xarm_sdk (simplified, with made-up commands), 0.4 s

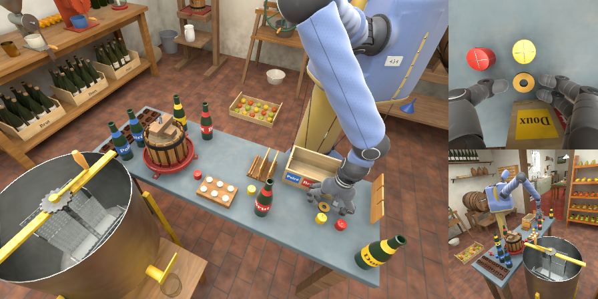R 589 -462 18, 0 0 -100, -69 -72 0, 52, tips 0 -38 162, 15 37 163, -15 36 163. Base. Camera 919 -941 824, -65 12 -75, 18 98 1
arm.set_servo_cartesian([589.0, -461.9, 18.3, -179.9, 0.2, -43.8])
arm.set_gripper_position(292)
arm.move_thumb(0.0, -38.3, 161.6)
arm.move_index(15.2, 36.6, 162.9)
arm.move_middle(-15.2, 36.4, 163.0)
base.move(0.0, 0.0, 0.0)

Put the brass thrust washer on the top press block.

arm.set_servo_cartesian([588.3, -460.4, 3.7, -179.9, 0.2, -43.8])
arm.set_gripper_position(293)
arm.move_thumb(0.0, -38.3, 162.1)
arm.move_index(15.2, 36.9, 163.0)
arm.move_middle(-15.2, 36.7, 163.1)
base.move(0.0, -0.1, 0.0)
